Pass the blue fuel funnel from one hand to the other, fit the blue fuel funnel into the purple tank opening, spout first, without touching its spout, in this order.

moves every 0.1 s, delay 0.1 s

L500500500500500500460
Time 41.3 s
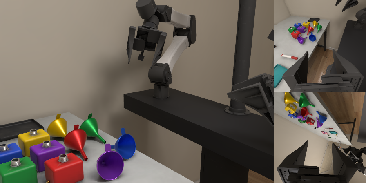C515 R502546488487561422599512493075 L559546421421546540545500589075

L497499498497502499460
L493499496493504497462
L486498492488507495500
L480498489484510494500
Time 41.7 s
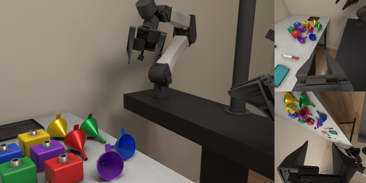C515 R502546489487561422599512493075 L557546420424551540549504587030

L473499486482511493500
L468501485481512493500
L463504485481512494500
L460506485481512495500
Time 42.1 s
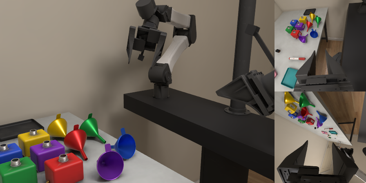C515 R502546489487561422599512493075 L547545416433565537561518577030

L456510486481512495500
L453512488480513496500
L449514490480513496500
L448517493480512497500
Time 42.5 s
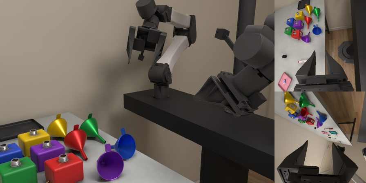C515 R502546488487561422599512493075 L532549411442576531572530562030

L447520497480512497500
L447523501480512498500
L447526506480513498500
L448530511480513499500
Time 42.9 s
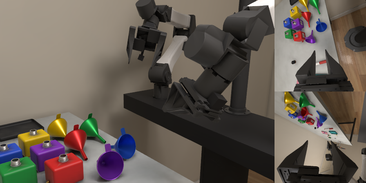C515 R502546488487561422599512493075 L514556411448583520581541543030

L450534517480513500500
L453537522480513500500
L459538526481512501500
L465537528483511501500
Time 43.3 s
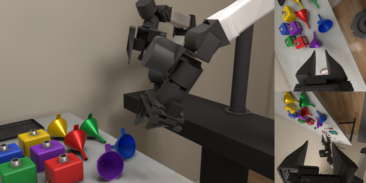C515 R502546489487561422599512493075 L498568417450586508585548521030

L475531526486509501500
L483523520490506501500
L490514513494504501500
hold
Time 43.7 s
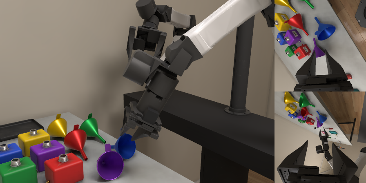C515 R502546489487561422599512493075 L492577424449586500586551507030

hold
hold
L491506510499501501500
L486511519499501502500
L483515523499501502500
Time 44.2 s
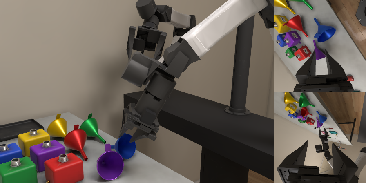C515 R502546488487561422599512493075 L490578426449586500586551506030

L485516519499501502500
L487514513499501502500
L489512509
L493508506
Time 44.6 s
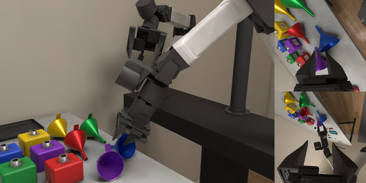C515 R502546489487561422599512493075 L486583432447585500585553504030

hold
hold
hold
L498500502500500501492
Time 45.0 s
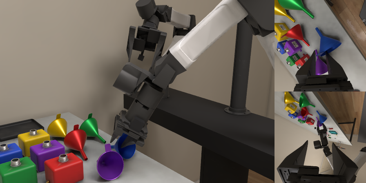C515 R502546489487561422599512493075 L485585433447585500585553504030

L499499503500500501470
hold
hold
L501501502
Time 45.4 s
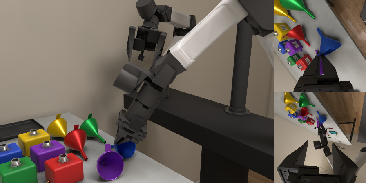C515 R502546489487561422599512493075 L485584434446584500584554504005

hold
hold
R499497497501501499460 L503494502499501499500
R497495493501502498460 L503486502498503500500
R495492489502504497460 L503478503495507503500
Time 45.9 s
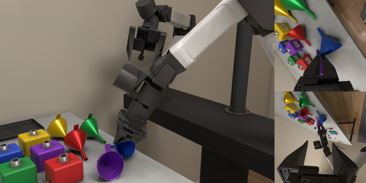C515 R502546488487562422599511492059 L485583434446584500584554504004

R494489487502504497500 L501472503491512506500
R493488485503505496500 L500471503489516508500
R492487484503505496500 L500475502488518509500
R491487483503505496500 L500480501488519510500
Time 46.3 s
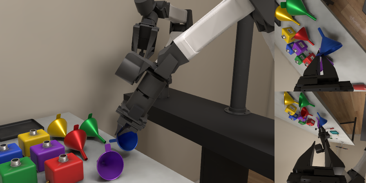C515 R500543484486565425599507488031 L486576435441581500580558487004

R491487483502505497500 L500484501487519510500
R492489483502505497500 L501486503487519510500
R492490483503505496500 L501487502488518510500
R492489483503504496500 L502487502488518510500
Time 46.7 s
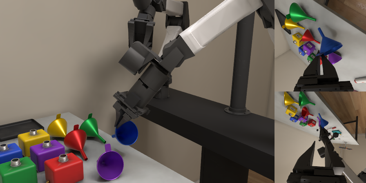C515 R498539479485568428598503482031 L486571435433574502568562462004

R492487483503504496500 L502487503488519510500
R492489483503505496500 L502487502488519510500
R492490484503505496500 L502487504488519510500
R493491484503505496500 L502488504488519510500
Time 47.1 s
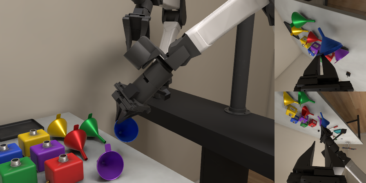C515 R495535473484571432597499476031 L486568435426567507551562440004

R493491484503505496500 L501489503488519510500
R493491484503505496500 L501489503488519510500
R492492484503505496500 L501489503488519510500
R492492484503505496500 L502489502488518510500
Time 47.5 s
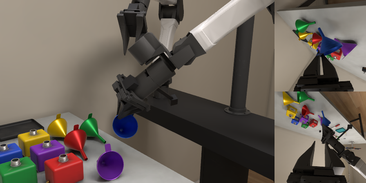C515 R492532468484575435595496471031 L487565436422561515529556422004

R493492483503505496500 L502490502487518510500
R493493483503505496500 L502490501487518510500
R493494484503505496500 L502490501488519510500
R493495484503505495500 L502490501488519510500
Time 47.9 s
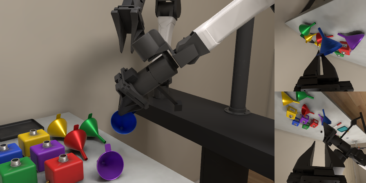C515 R490530463483577439593492465031 L488562437420555523505545411004

R493496484503504495500 L502491502488519510500
R492496484503505496500 L502491502488518510500
R493497485503505496500 L503491502488518510500
R493498486503505496500 L503491502488518510500
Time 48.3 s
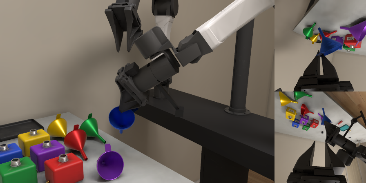C515 R487528458484580443591489459031 L489560438421551533481532407004

R494499486503505496500 L503491502488519510500
R494500486503505496500 L503491502487519511500
R494500486503505496500 L503491502487519510500
R494501487504505496500 L503491502487519510500
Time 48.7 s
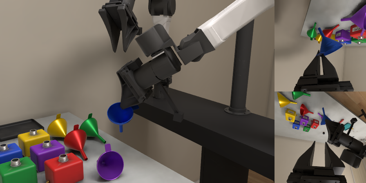C515 R485528453485583446588486454031 L490558438423547543458515410004

R495502487504505496500 L503491502488518510500
R495504488503505496500 L503490502488518510500
R495505488503505496500 L502489502488518511500
R495506489503505496500 L502488502488519511500
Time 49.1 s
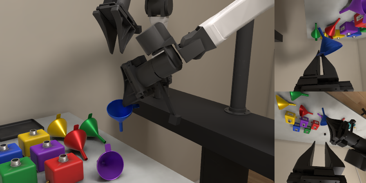C515 R484529449486586450584484448031 L491557439429547553439497421004

R496507489503505496500 L502489501488519510500
R497509489503504496500 L502489501488519510500
R496509491503505496500 L502488502488518510500
R497510491503505496500 L502489502488518510500
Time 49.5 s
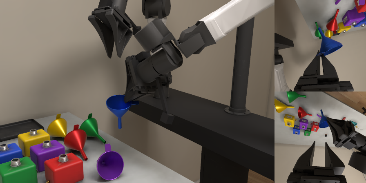C515 R482531445488588454580482443031 L492554440437548561425480437004

R499511492503505496500 L502489501487518510500
R498511494503505496500 L502489501487519511500
R498511495503504496500 L502489501488519510500
R499509495502503497500 L502491502490516509500
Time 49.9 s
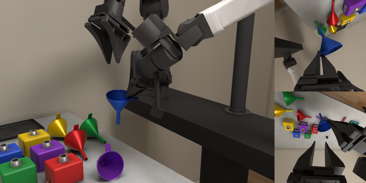C515 R482534443490590458576480438031 L493551440445551566417463459004

R499507496502502498500 L501493502492512507500
L500497500495507504500
R499502499
hold
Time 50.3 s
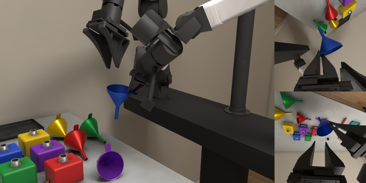C515 R482536442491591460574480436031 L494550441450553568415454474004

hold
R497516502501502497500
R495530505503503495500
R495538506504504493500
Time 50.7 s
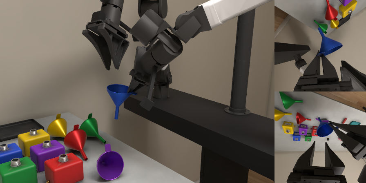C515 R481541442492592461573479435031 L494550441450553569415454474004

R497535504504504493500
R499528500502503494500
R502524498502503495500
R503521497502502496500
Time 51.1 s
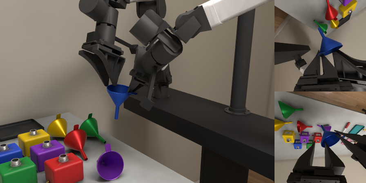C515 R481550443497593464569476432031 L494550441450553569415454474004

R502519498502502496500
hold
R501508499
hold
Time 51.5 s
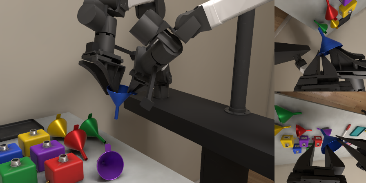C515 R481555443499594466567475430031 L494550441450553569415454474004

hold
R502501496500501499491
R503499494500500499469
hold
hold
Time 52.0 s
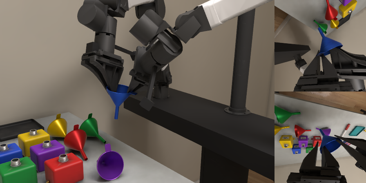C515 R482554441500594466568475431005 L494550441450553569415454474004

hold
R499500498
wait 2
L499499500500501500522
hold
